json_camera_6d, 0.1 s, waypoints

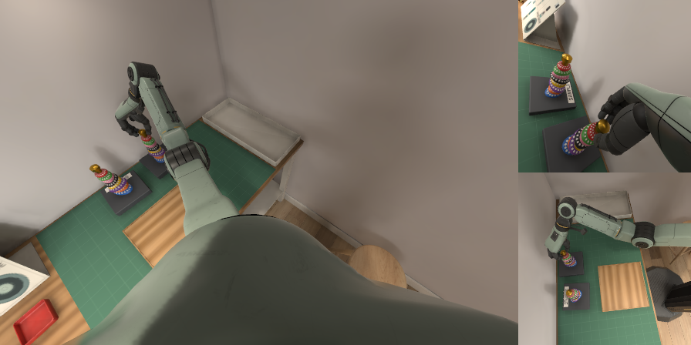R -492 -173 779, 0 53 85, -100 1 -1, 30, tips 19 32 149, 31 80 150, 8 80 150, -13 49 79. Base. Camera 780, 0 -54 -84
{"arm": {"position": [-0.492, -0.173, 0.779], "rotation": [0.010, 0.848, -0.530, -1.000, 0.009, -0.005], "gripper": 0.030, "thumb": [0.019, 0.032, 0.149], "index": [0.031, 0.080, 0.150], "middle": [0.008, 0.080, 0.150], "ring": [-0.013, 0.049, 0.079]}, "base": [0.000, 0.000, 0.000]}

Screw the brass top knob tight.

{"arm": {"position": [-0.493, -0.173, 0.778], "rotation": [0.165, 0.835, -0.525, -0.986, 0.140, -0.089], "gripper": 0.020, "thumb": [0.019, 0.037, 0.149], "index": [0.031, 0.077, 0.150], "middle": [0.008, 0.076, 0.150], "ring": [-0.013, 0.049, 0.079]}, "base": [0.001, 0.000, 0.001]}
